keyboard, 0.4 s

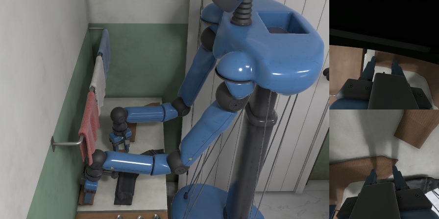R -185 1203 1207, 0 100 0, 80 0 60, 46. L -299 1201 942, -26 97 -1, -3 0 100, 46. Base. Camera 2014, 1 62 79, 100 -2 0

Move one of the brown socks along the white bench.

R> f15 L> a1 f13
